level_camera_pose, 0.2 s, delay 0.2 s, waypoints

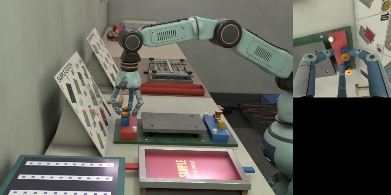R -47 459 1297, 0 100 0, -76 0 64, 46, tips 0 -32 147, 26 16 146, -27 15 146. Base. Camera 561, 1 30 95, 100 -5 0
R488615574500600500424500564046t500500500i500500500m500500500 B500500500

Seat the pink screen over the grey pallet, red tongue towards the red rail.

R503612559492600500400492502052t500498500i503502500m497502500
